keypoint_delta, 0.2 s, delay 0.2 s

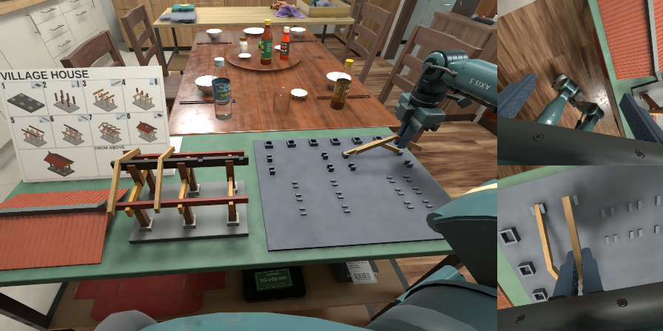R 420 398 521, 0 100 0, 7 0 -100, 7. L -447 220 124, -1 100 0, 48 0 88, 110. Base. Head -26 43. Camera 498, 0 68 73, 100 0 0

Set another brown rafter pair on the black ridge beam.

R499464500502499492501499506 L500500500 B500500500
